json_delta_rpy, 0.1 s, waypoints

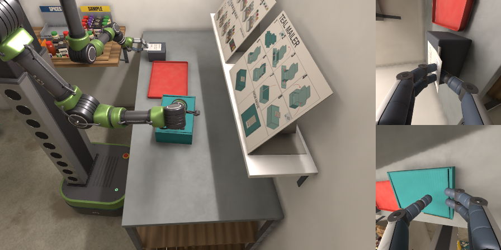R 582 -104 977, 4 34 -94, 1 -94 -34, 24, tips 0 -21 145, 12 20 147, -12 20 147. L 283 577 897, 89 31 -35, -35 -4 -94, 0, tips 0 5 145, 12 -10 146, -12 -9 146. Base. Camera 650 -817 1806, -3 64 -77, 100 8 2

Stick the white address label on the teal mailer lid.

{"right": {"position": {"x": 0.1, "y": -0.1, "z": -0.1}, "rotation": {"roll": 0.3, "pitch": -0.6, "yaw": 0.1}, "grip": 0.20, "thumb": {"thumb_x": 0.0, "thumb_y": 0.8, "thumb_z": -0.1}, "index": {"index_x": 0.0, "index_y": 0.3, "index_z": -0.8}, "middle": {"middle_x": 0.0, "middle_y": 0.8, "middle_z": 0.0}}, "left": {"position": {"x": 0.4, "y": 0.5, "z": 0.4}, "rotation": {"roll": -0.1, "pitch": 0.1, "yaw": 0.0}, "thumb": {"thumb_x": 0.0, "thumb_y": -10.3, "thumb_z": -5.0}, "index": {"index_x": 0.0, "index_y": 9.2, "index_z": -3.6}, "middle": {"middle_x": 0.0, "middle_y": 7.6, "middle_z": -3.2}}, "base": {"forward": 0.1, "left": -0.3, "turn_left": 0.0}}
